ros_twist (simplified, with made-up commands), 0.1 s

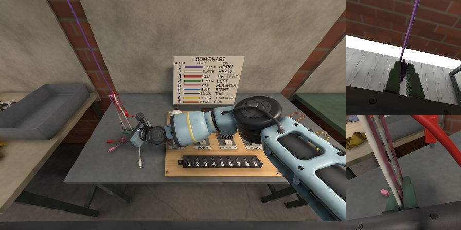R 519 227 99, 34 88 -34, 93 -36 1, 3. L 485 221 909, 87 1 50, -1 100 0, 11. Base. Head 0 45. Camera 183 0 543, 71 0 -70, 0 -100 0

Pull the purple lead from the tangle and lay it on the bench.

right_twist: {linear: {x: 0.000, y: 0.000, z: 0.000}, angular: {x: 0.00, y: 0.00, z: 0.00}}
right_gripper: {position: 0.006}
left_twist: {linear: {x: 0.000, y: 0.000, z: 0.000}, angular: {x: 0.00, y: 0.00, z: 0.00}}
left_gripper: {position: 0.000}
cmd_vel: {linear: {x: 0.000, y: 0.000}, angular: {z: 0.00}}
head: {pan: 0.00, tilt: 0.00}
